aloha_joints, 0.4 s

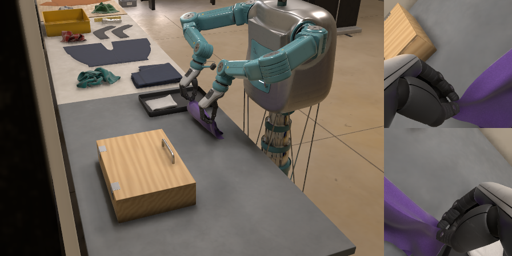R joints 81 35 -97 119 48 -82 90, 407 -99 949, -22 0 -97, 97 0 -22, 0, tips 15 44 123, 21 56 125, 4 54 124. L joints 94 37 -112 121 52 -71 95, 408 124 949, -23 0 -97, -97 0 23, 0, tips 15 -43 122, 21 -55 124, 4 -54 124. Torso joints 372. Base. Camera 1010 1498 1736, -31 -82 -48, -94 35 0
[1.639, 0.640, -1.957, 2.112, 0.909, -1.244, 1.655, 0.00, 0.015, -0.043, 0.122, 0.021, -0.055, 0.124, 0.004, -0.054, 0.124, 1.406, 0.603, -1.689, 2.081, 0.843, -1.433, 1.567, 0.00, 0.015, 0.044, 0.123, 0.021, 0.056, 0.125, 0.004, 0.054, 0.124, 0.372, 0.000, 0.000, 0.000]

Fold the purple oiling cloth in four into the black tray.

[1.638, 0.641, -1.956, 2.110, 0.908, -1.243, 1.653, 0.00, 0.017, -0.055, 0.118, 0.020, -0.046, 0.121, 0.004, -0.051, 0.122, 1.404, 0.601, -1.690, 2.076, 0.837, -1.433, 1.565, 0.00, 0.017, 0.057, 0.117, 0.020, 0.046, 0.121, 0.004, 0.052, 0.122, 0.372, 0.000, 0.000, 0.000]
